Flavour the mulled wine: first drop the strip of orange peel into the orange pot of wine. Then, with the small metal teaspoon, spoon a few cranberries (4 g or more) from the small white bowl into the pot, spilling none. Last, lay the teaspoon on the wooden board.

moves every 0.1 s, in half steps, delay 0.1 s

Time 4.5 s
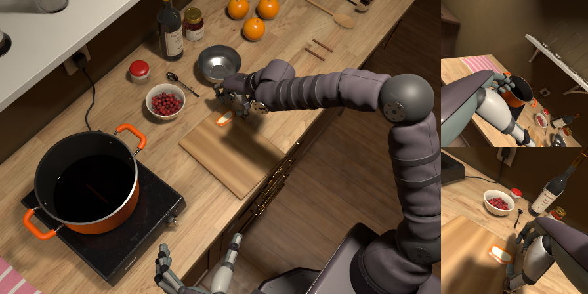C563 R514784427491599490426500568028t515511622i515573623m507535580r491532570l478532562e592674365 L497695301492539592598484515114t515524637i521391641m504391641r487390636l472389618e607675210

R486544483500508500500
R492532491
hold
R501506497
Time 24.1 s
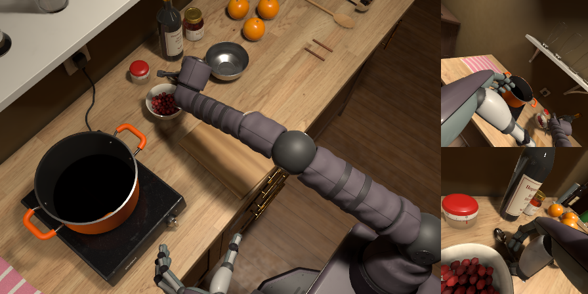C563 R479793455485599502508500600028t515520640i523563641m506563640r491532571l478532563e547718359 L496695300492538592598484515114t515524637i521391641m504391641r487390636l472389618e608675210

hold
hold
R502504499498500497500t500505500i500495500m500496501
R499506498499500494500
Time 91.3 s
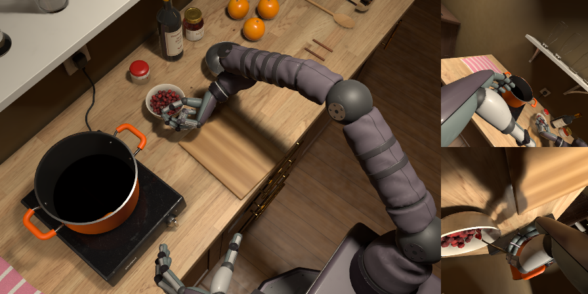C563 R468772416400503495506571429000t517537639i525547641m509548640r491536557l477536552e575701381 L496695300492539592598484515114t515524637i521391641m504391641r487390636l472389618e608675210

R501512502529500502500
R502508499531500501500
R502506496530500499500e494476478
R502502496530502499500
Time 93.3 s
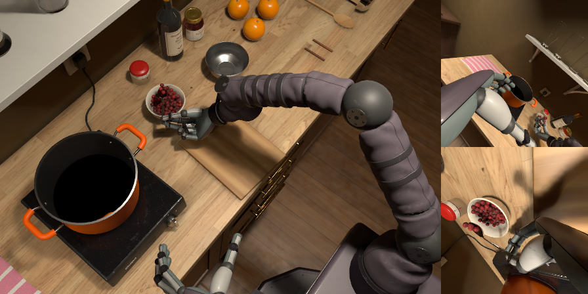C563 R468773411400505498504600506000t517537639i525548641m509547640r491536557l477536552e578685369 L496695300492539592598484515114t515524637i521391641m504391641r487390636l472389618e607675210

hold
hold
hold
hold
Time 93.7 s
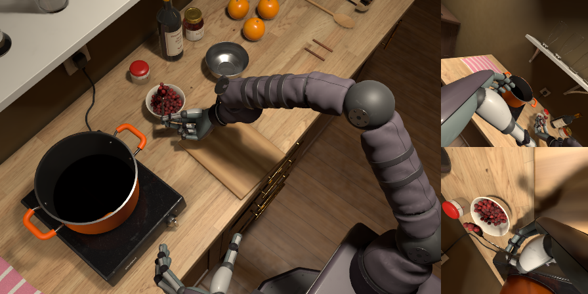C563 R468772410400505498505599509000t517537639i525548641m509547640r491536557l477536552e579684368 L496695300492539592598484515114t515524637i521391641m504391641r487390636l472389618e607675210

hold
Rt503530486i495486493
R502498499503500501500
R502500499511500503500
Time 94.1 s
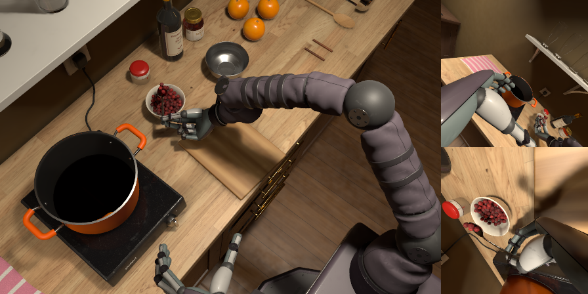C563 R468772410400505498505599509000t517537639i525548641m509547640r491536557l477536552e579684368 L496695300492539592598484515114t515524637i521391641m504391641r487390636l472389618e607675210

R502500499516500504500
R502502499519500505500
R501502497522500506500
R501504497522500506500
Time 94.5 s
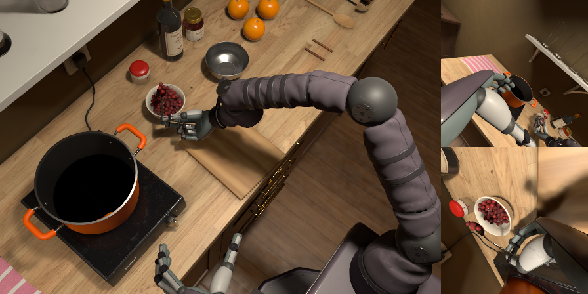C563 R468773410400502499502598519000t517537639i524549641m508546640r491536557l477536552e582685373 L496695300492539592598484515114t515524637i521391641m504391641r487390636l472389618e607675210

R502506496521498504500
R502506496521498504500
R503500498516498504500
R503496501511500503500
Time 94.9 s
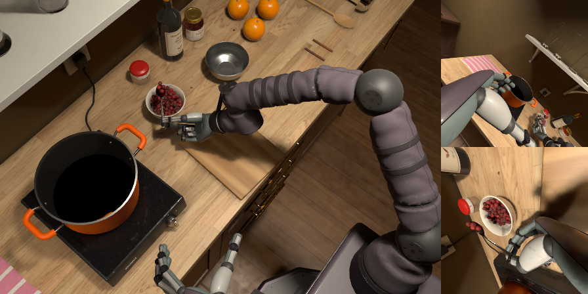C563 R468774409400500498500595531000t517537639i524549641m508546640r491536557l477536552e590692383 L496695300492539592598484515114t515524637i521391641m504391641r487390636l472389618e607675210

hold
hold
hold
hold
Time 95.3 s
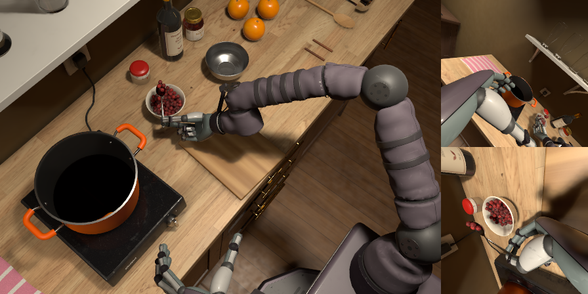C563 R468774410400500498499594533000t517537639i524549641m508546640r491536557l477536552e593694386 L496695300492539592598484515114t515524637i521391641m504391641r487390636l472389618e607675210

R502478499
R501454497t502530486i496485492
R502426496
R503408494498500501500
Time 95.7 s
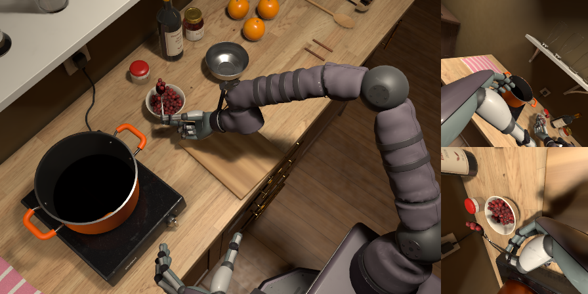C563 R468770410400499498499594533000t517537639i525548641m508546640r491536557l477536552e591691383 L496695301492539592598484515114t515524637i521391641m504391641r487390636l472389618e607675210

R506398494t501530486i495487493
R507396492
R506398490497498499500
R504400484497494499500
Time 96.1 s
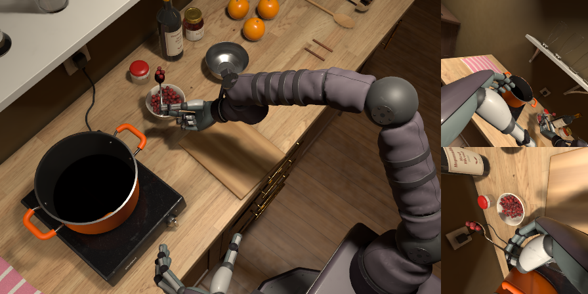C563 R469754409400499498498595532000t517537639i525549641m508547640r491536557l477536552e586677366 L496695300492539592598484515114t515524637i521391641m504391641r487390636l472389618e607675210

R501404474497492499500
R498408464500490500500
R495414452500490500500
R493420444500488500500
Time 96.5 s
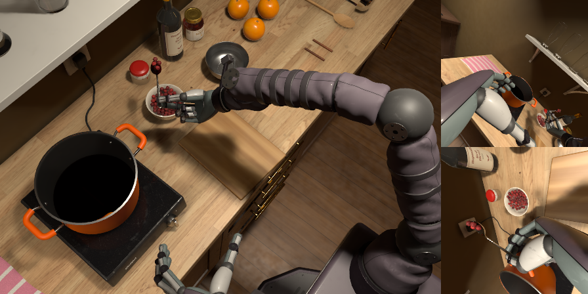C563 R469739404400500493497595531000t517537639i525549641m508547640r491536557l477536552e587669354 L496695300492539592598484515114t515524637i521391641m504391641r487390636l472389618e607675210

R489432433498486501500
R485444426498486501500
R480458417498484501500
R477472412498484501500
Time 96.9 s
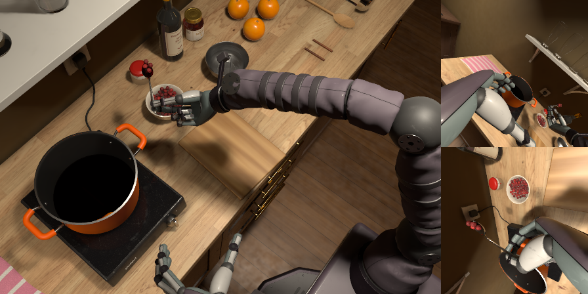C563 R467728393401499485495595529000t517537639i525549641m508547640r491536557l477536552e590664346 L496695300492538592598484515114t515524637i521391641m504391641r487390636l472389618e607675210

R475480408498484501500
R472486408500486500500
R470488409500486500500
R467490408499486498500
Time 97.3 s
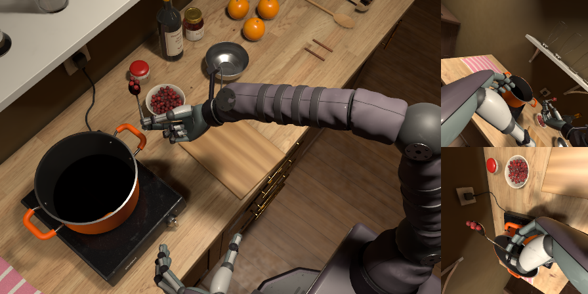C563 R462725378403499477492596528000t517537639i525549641m508547640r491536557l477536552e591663342 L496695300492538592598484515114t515524637i521391641m504391641r487390636l472389618e607675210

R466492409497486499500
R464494410499486498500
R461496412497488499500
R457496414497488499500
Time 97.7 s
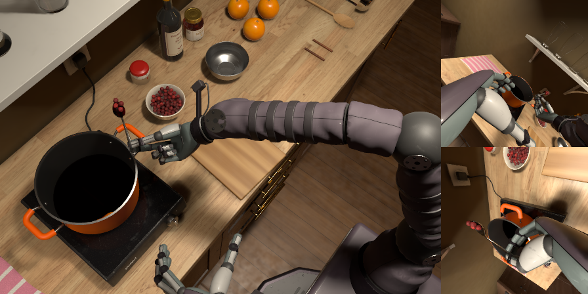C563 R456724361405500468491596526000t517537639i525549641m508547640r491536557l477536552e587663336 L496695300492538592598484515114t515524637i521391641m504391641r487390636l472389618e607675210

R452498417495490499500
R449500416492490498500
R448506419489492497500
R449508421489492497500
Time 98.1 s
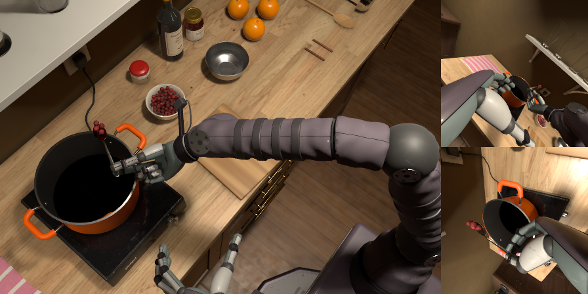C563 R448724348407500464491597523000t517537639i525549641m508547640r491536557l477536552e583664333 L496695300492538592598484515114t515524637i521391641m504391641r487390636l472389618e607675210

R454510432491492496500t500529487i495486493m496485491
R463510445491494496500
R478508466
R490504483497498499500i496484492
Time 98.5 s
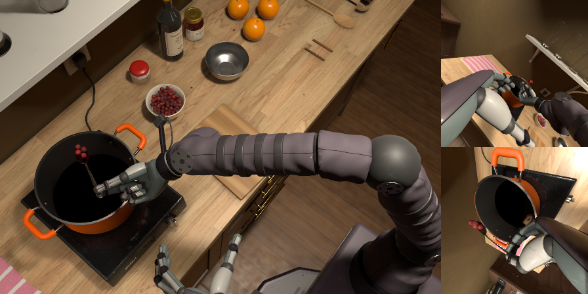C563 R441726337408500460492598517000t517537639i523549641m509546640r491536557l477536552e576667329 L496695300492538592598484515114t515524637i521391641m504391641r487390636l472389618e607675210

hold
R502498499
hold
hold
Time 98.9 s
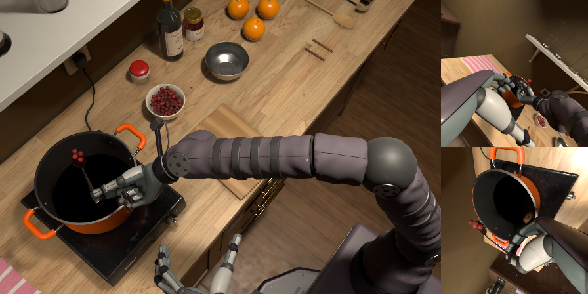C563 R440726336409500460492598516000t517537639i523549641m509546640r491536557l477536552e574668328 L496695300492538592598484515114t515524637i521391641m504391641r487390636l472389618e607675210

hold
hold
R503498501
hold
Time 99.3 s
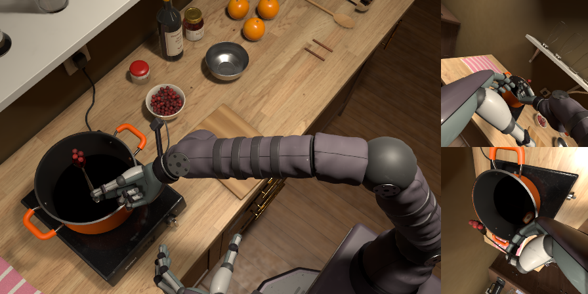C563 R440726336409499460492598516000t517537639i523549641m509546640r491536557l477536552e574668328 L496695300492538592598484515114t515524637i521391641m504391641r487390636l472389618e607675210

hold
R501498497489504497500
R496500493476506495500
R491500489466510494500
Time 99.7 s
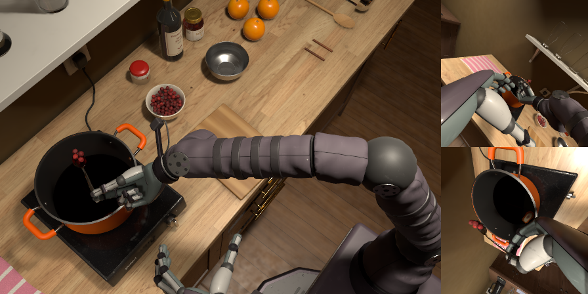C563 R440726336408499460493599513000t517537639i523549641m509546640r491536557l477536552e574668328 L496695300492538592598484515114t515524637i521391641m504391641r487390636l472389618e607675210

R490502487461510493500
R489500488460512491500
R491502492459512489500t499529487
R492502493457512490500
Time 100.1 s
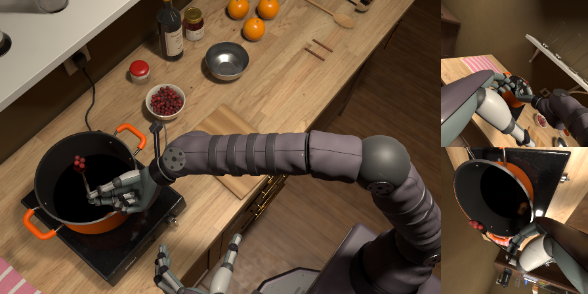C563 R437726334406496467498600492000t517537639i523549641m509546640r491536557l477536552e573669330 L496695300492538592598484515114t515524637i521391641m504391641r487390636l472389618e607675210

R494502497458512492500
R495500499458512492500
R493500504459512494500
R491500508458512495500
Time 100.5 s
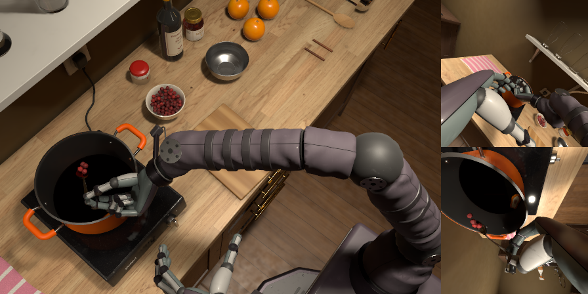C563 R436727334403494475502595468000t517537639i523549641m509546640r491536557l477536552e571671332 L496695300492538592598484515114t515524637i521391641m504391641r487390636l472389618e607675210

R490502510458514495500
R488500516458514495500
R488500516458514495500
R488500519458514495500
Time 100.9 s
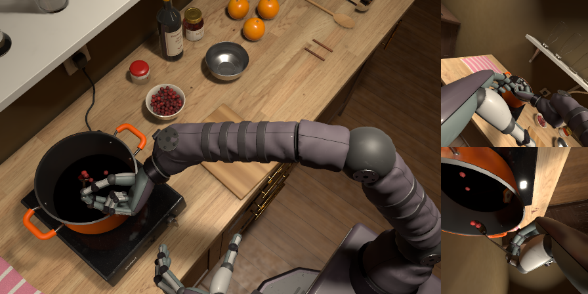C563 R433727337401492486501583444000t517537639i523549641m509546640r491536557l477536552e569674337 L496695300492538592598484515114t515524637i521391641m504391641r487390636l472389618e607675210

R488500519458514495500
R488498519459516496500
R489500518459516496500
R490500519460518498500e494514517
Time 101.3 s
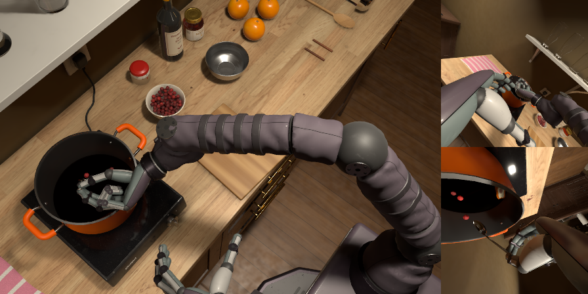C563 R431727340400493496498569427000t517537639i523549641m509546640r491536557l477536552e567676340 L496695300492538592598484515114t515524637i521391641m504391641r487390636l472389618e607675210

R493500520460518498500
R494500522460518498500
R496498521460518498500t498529487
R496500521462516499500
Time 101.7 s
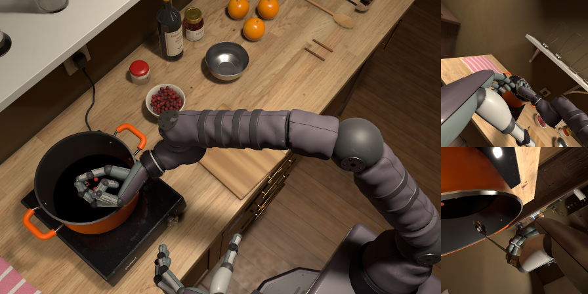C563 R429728345401495509490547413000t517537639i523549641m509546640r491536557l477536552e567678344 L496695300492538592598484515114t515524637i521391641m504391641r487390636l472389618e607675210

R499500519467514498500
R501500513478510499500
hold
hold
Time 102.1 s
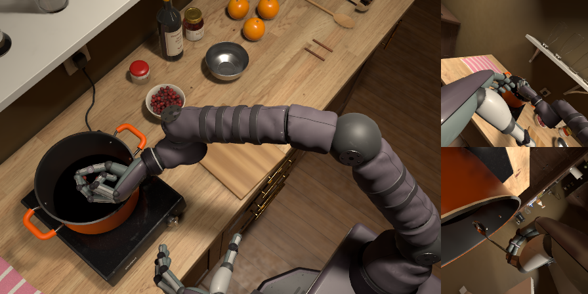C563 R429728348401498516485535407000t517537639i523549641m509546640r491536557l477536552e567679347 L496695300492538592598484515114t515524637i521391641m504391641r487390636l472389618e607675210

R503498501498500501500
hold
hold
hold
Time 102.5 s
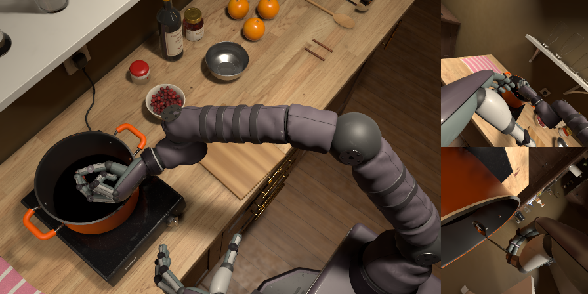C563 R429728348401498516484533407000t517537639i523549641m509546640r491536557l477536552e567679347 L496695300492538592598484515114t515524637i521391641m504391641r487390636l472389618e607675210

hold
hold
hold
hold
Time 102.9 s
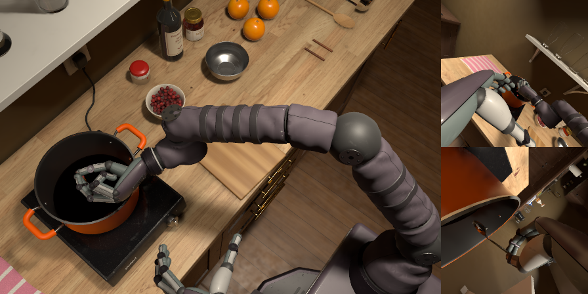C563 R429728348401498516484533407000t517537639i523549641m509546640r491536557l477536552e567679347 L496695300492538592598484515114t515524637i521391641m504391641r487390636l472389618e607675210

hold
hold
hold
hold
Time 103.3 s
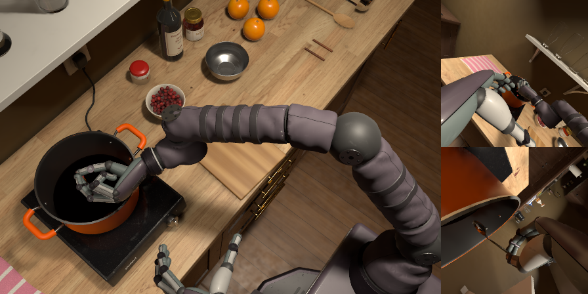C563 R429728348401498516484533407000t517537639i523549641m509546640r491536557l477536552e567679347 L496695300492538592598484515114t515524637i521391641m504391641r487390636l472389618e607675210

R507472496509496499500
R511444491518492499500
R516418488530488499500
R519412489537484500500
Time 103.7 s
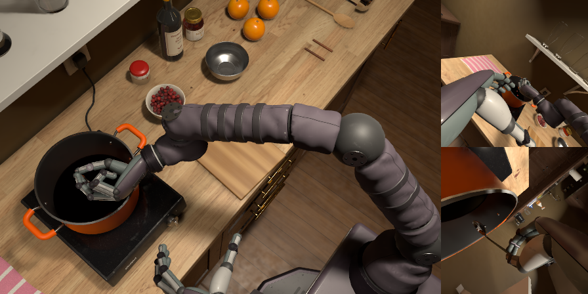C563 R430722346401497512488541410000t517537639i523549641m509546640r491536557l477536552e569676344 L496695300492538592598484515114t515524637i521391641m504391641r487390636l472389618e607675210

R519428501543484498500
R522452517545484497500
R538474550542486497500
R556488581537488497500
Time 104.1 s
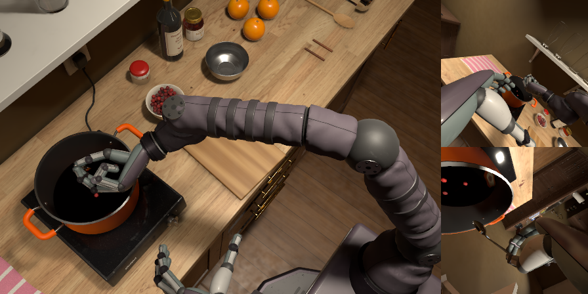C563 R433713348400497502497562421000t517537639i523549641m509546640r491536557l477536552e572672340 L496695300492538592598484515114t515524637i521391641m504391641r487390636l472389618e607675210

R568494602533490497500
R573498610529490497500
R575500609526492497500
R575506609523492496500e528492528
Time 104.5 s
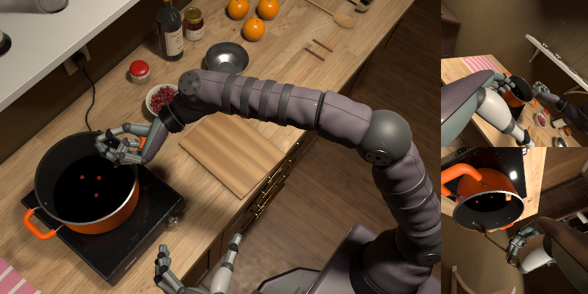C563 R443712363400498496501574432000t517537639i523549641m509546640r491536557l477536552e576671343 L496695300492538592598484515114t515524637i521391641m504391641r487390636l472389618e607675210

R573520606520494495500
R571536602517496497500
R566554598515498498500
R563566593512498497500
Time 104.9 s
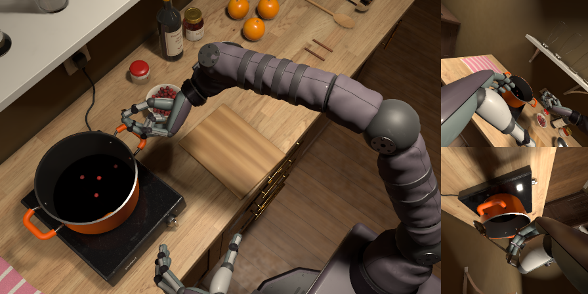C563 R456718382400501493505581442000t517537639i523549641m509546640r491536557l477536552e582670350 L496695300492538592598484515114t515524637i521391641m504391641r487390636l472389618e607675210

R558576584512498497500
R552586578512498497500
R544598567511500498500
R537608555511502498500
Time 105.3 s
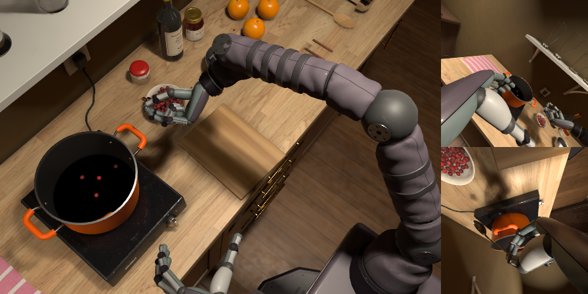C563 R465732396400503492507585448000t517537639i523549641m509546640r491536557l477536552e582673357 L496695300492539592598484515114t515524637i521391641m504391641r487390636l472389618e607675210

R527616542509504499500
R521616532507506500500
R514604520
R509584511504504500500t497529487i497485493
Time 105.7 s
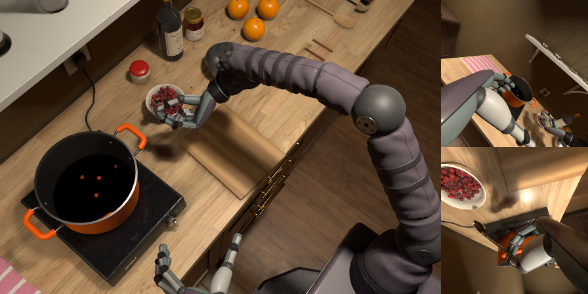C563 R468751402400503494506587451000t517537639i523549641m509546640r491536557l477536552e579679363 L496695300492539592598484515114t515524637i521391641m504391641r487390636l472389618e607675210

R505552504
R503526501
Ri496487494
hold
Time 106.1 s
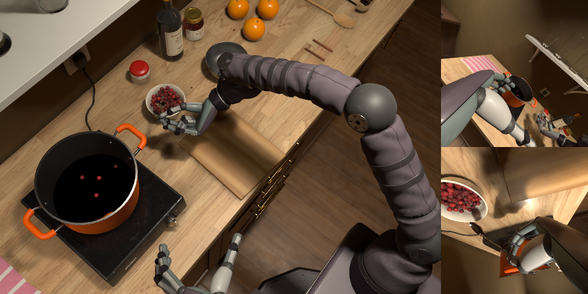C563 R469757403400503495505588452000t516537639i525548641m509547640r491536557l477536552e578681365 L496695300492539592598484515114t515524637i521391641m504391641r487390636l472389618e607675210

hold
hold
hold
hold
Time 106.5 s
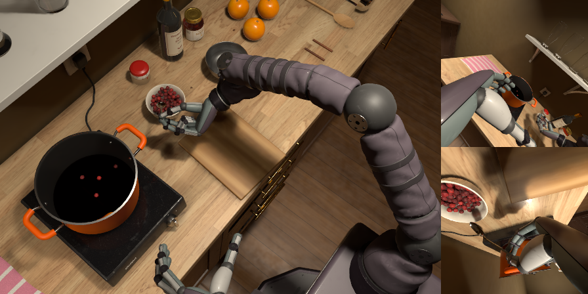C563 R469758403400504495505588452000t516537639i525548641m509547640r491536557l477536552e578681365 L496695300492539592598484515114t515524637i521391641m504391641r487390636l472389618e607675210

R500496496
hold
hold
hold
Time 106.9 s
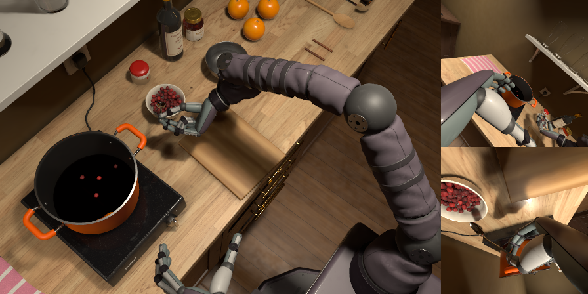C563 R468758403400504495505588452000t516537639i525548641m509547640r491536557l477536552e578681365 L496695300492539592598484515114t515524637i521391641m504391641r487390636l472389618e607675210

hold
R501500502491500501500
R500504504481502499500
R500506507473502502500
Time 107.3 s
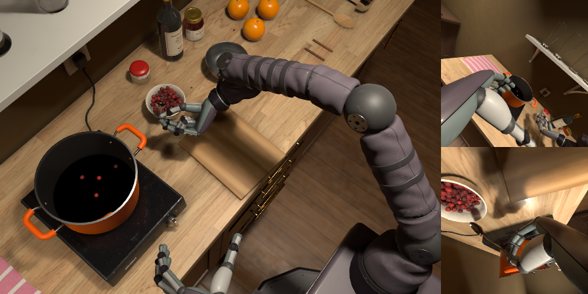C563 R468758403400503495505586450000t516537639i525548641m509547640r491536557l477536552e578681365 L496695300492539592598484515114t515524637i521391641m504391641r487390636l472389618e607675210

R501508509470502501500
R501508509469500502500
R501508509470500501500
R501516513473500502500
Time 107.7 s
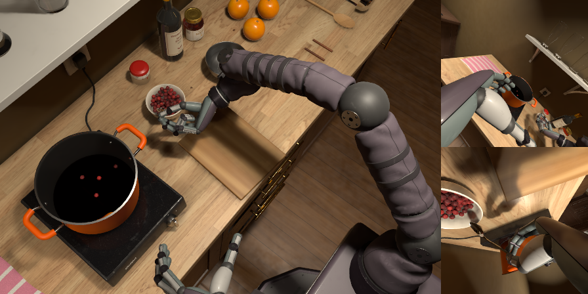C563 R468759405400502496504577436000t516537639i525548641m509547640r491536557l477536552e577686369 L496695300492539592598484515114t515524637i521391641m504391641r487390636l472389618e607675210

R501522518478500501500
R501528522484500500500
R501530522t499530486m496484490
R502530524496500500500
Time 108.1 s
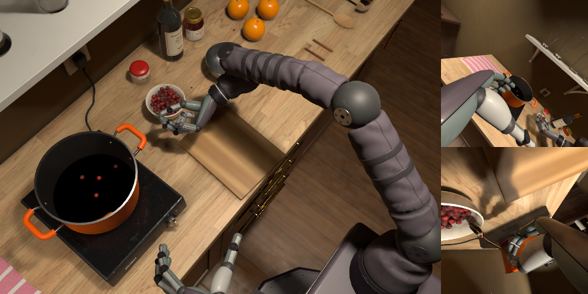C563 R468763408400502496504568427000t516537639i525548641m509547640r491536557l477536552e575692373 L496695301492539592598484515114t515524637i521391641m504391641r487390636l472389618e607675210

R501528525501500502500i496488494m497485491e485530511
R501530525507500500500t500529487m501489494
R501528525513500502500i496487493m502490495
R500526521519502501500
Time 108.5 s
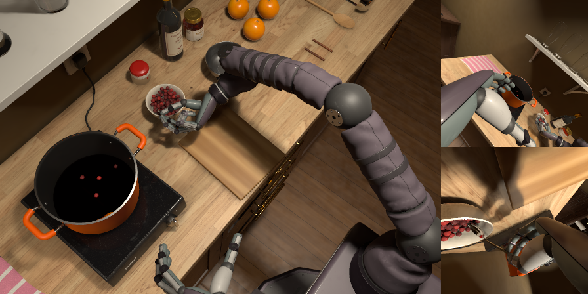C563 R468769412400502495504570428000t514538639i525548641m506548641r491536557l477536552e572698376 L496695300492539592598484515114t515524637i521391641m504391641r487390636l472389618e608675210

R502524520526502501500i496488494m499485491
R501520513530502499500
R502518511530500499500
R501512506530500499500t502528487m502487493
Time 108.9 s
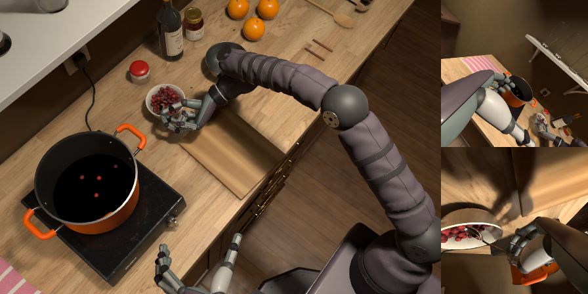C563 R468773415400502496504580440000t513538639i525548640m503548641r491536557l477536552e571698375 L496695300492539592598484515114t515524637i521391641m504391641r487390636l472389618e608675210

R502506503531500501500
R502500499531500501500
R502496496531500501500i496488494m500484491
R503496494531500501500
